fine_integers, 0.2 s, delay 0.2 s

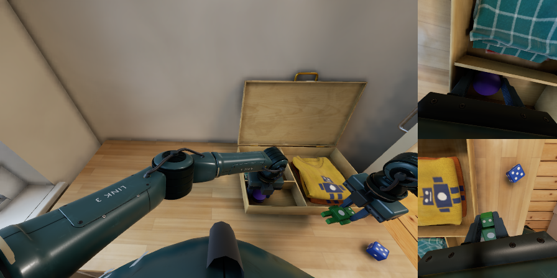R 344 -405 845, 0 0 -100, -96 -26 0, 25. L 431 -165 758, 1 0 -100, 4 -100 0, 61. Base. Head 4 42. Camera 113 6 1323, 74 5 -67, 7 -100 0
34414,-40506,84492,-24983,19048,70,2508,43133,-16524,75849,-31364,-660,-139,6137,0,0,0,700,7323

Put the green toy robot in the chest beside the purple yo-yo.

34397,-40481,84514,-24981,19047,73,2027,43122,-16524,78649,-31364,-660,-142,6137,1,10,2,685,7323
